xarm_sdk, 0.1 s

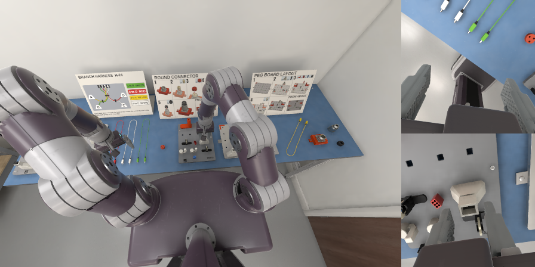R 422 -67 95, 0 0 -100, -1 -100 0, 41. L 306 345 226, 0 0 -100, 45 -89 0, 94. Base. Camera 8 -5 868, 49 -5 -87, -9 -100 0
right.set_servo_cartesian([421.9, -67.1, 95.4, -179.9, 0.0, -0.3])
right.set_gripper_position(372)
left.set_servo_cartesian([305.9, 344.9, 226.1, 180.0, 0.0, 26.6])
left.set_gripper_position(850)
base.move(0.0, 0.0, 0.0)

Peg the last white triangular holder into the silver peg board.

right.set_servo_cartesian([422.7, -66.7, 83.7, -179.9, 0.0, -0.3])
left.set_servo_cartesian([306.1, 344.9, 226.1, 180.0, 0.0, 26.6])
base.move(0.0, 0.1, 0.0)
